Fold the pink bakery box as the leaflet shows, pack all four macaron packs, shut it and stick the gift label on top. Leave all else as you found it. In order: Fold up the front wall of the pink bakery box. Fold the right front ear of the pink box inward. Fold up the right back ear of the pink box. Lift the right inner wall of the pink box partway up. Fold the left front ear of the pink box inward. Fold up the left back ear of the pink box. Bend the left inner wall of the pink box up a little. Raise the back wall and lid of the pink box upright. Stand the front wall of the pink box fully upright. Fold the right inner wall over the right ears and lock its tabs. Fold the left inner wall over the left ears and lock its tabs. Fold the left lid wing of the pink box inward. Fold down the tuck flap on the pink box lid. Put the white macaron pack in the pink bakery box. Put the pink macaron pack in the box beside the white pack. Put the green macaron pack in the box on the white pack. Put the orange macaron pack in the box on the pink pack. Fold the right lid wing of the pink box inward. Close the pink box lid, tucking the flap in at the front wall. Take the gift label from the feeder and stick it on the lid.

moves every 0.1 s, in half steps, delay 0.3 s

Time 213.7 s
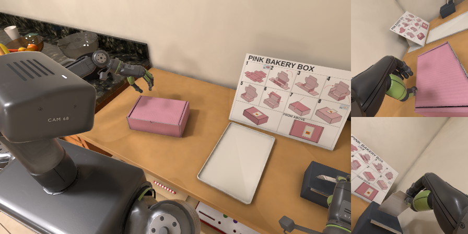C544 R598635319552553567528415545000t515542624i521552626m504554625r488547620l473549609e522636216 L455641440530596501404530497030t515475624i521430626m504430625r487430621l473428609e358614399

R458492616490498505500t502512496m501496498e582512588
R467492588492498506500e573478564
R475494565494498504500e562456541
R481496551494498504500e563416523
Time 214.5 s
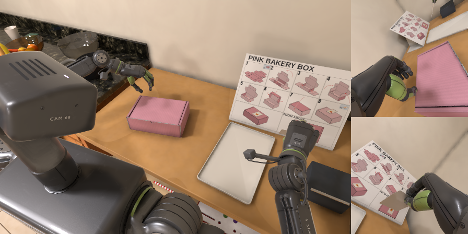C544 R584632360545566560532425558000t515542624i521552626m505554625r488547620l473549609e551637242 L455641441529596501404529497030t515475624i521430626m504430625r487430621l473428609e358614399

R459490600492496506500e536386622
R450492610492496506500e521420637
R440492607492496506500e509454635
R433492597492496506500e500474620
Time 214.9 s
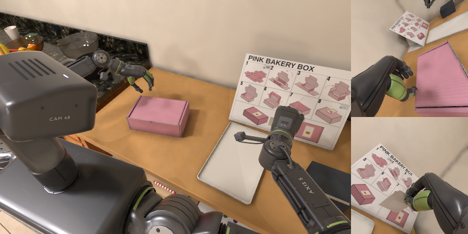C544 R579631376543570558532429562000t515542624i521552626m505554625r488547620l473549609e565606257 L455641441529596501404529497030t515475624i521430626m504430625r487430621l473428609e358614399

R422492582494494504500e490476610
R412494570498494502500e483474601
R401492555500494500500t503511496m500495498e477476593
R392494543502494500500e471482589
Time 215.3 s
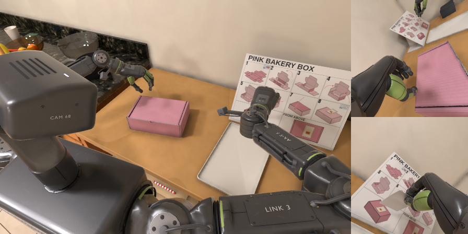C544 R568630399538575554534434568000t515542624i521552626m505554625r488547620l473549609e567594285 L455641441529596501404529497030t515475624i521430626m504430625r487430621l473428609e357614399

R382494530504494498500e468486586
R377496522504494498500e462488586
R373494518504494498500e455492588
R373498516504494498500e447494589
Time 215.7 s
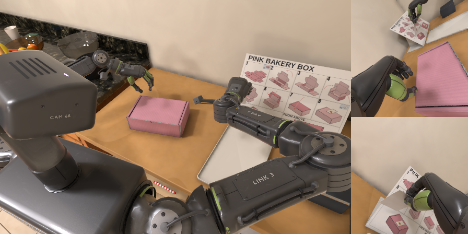C544 R547630412535576555531435570000t515542624i521552626m504554625r488547620l473549609e563589305 L455641441529596501404529497030t515475624i521430626m504430625r487430621l473428609e357614399

R375496516506494498500e437492589
R379500516506494498500e434502585
R383500516508494496500e428508580
R389502516508494496500e426508572
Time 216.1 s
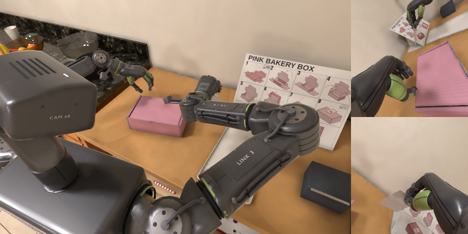C544 R520629417534574559527433569000t515542624i521552626m504554625r488547620l473549609e553587324 L455641441529596501404529497030t515475624i521430626m504430625r487430621l473428609e357614399

R393504515508492498500e425512564
R399506515510494499500e423518558
R411508516510494499500e423520550
R423506512508494498500
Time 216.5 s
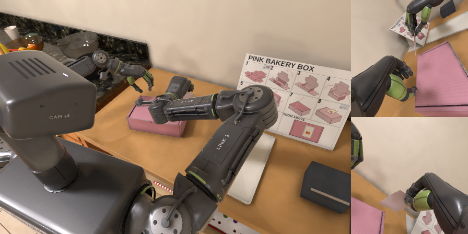C544 R495629421533570564522429566000t515542624i521552626m504554625r488547620l473549609e538587342 L454641441529596500404529497030t515475624i521430626m504430625r487430621l473428609e357614399

R452502506
hold
R500498498502500500500
hold
